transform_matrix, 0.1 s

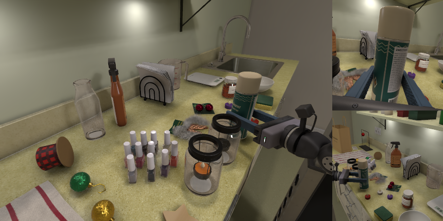R 126 -382 90, -52 -85 -11, -85 52 -1, 65. Camera 682 -297 388, -72 -49 -49, -56 83 -1
matrix: -0.064 -0.852 -0.520 0.126 -0.090 0.524 -0.847 -0.382 0.994 -0.007 -0.110 0.090; gripper: 0.065

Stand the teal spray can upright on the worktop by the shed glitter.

matrix: -0.063 -0.852 -0.520 0.126 -0.089 0.524 -0.847 -0.381 0.994 -0.007 -0.109 0.089; gripper: 0.055
